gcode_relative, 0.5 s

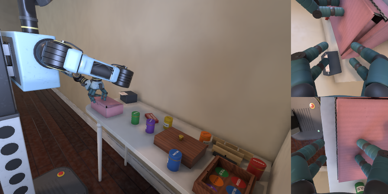R 372 -29 855, 2 0 -100, 100 -8 2, 60, tips 19 -36 131, 19 40 131, -19 41 131, -19 -35 131. L 457 70 864, 40 -80 -45, -37 31 -88, 42, tips 18 29 131, 19 -29 131, -19 -29 131, -19 29 131. Base. Camera -155 -844 1217, 75 58 -32, 63 -77 10

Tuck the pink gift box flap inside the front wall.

T1 G91 G1 X-1.4 Y-0.4 Z-6.5 A0.2 B3.4 C0.0 S44.9
T1 M100 (index) 0.0 -5.0 0.2
T1 M100 (middle) 0.0 -4.1 0.6
T2 G91 G1 X0.0 Y0.0 Z0.0 A0.0 B0.0 C0.0 S48.5
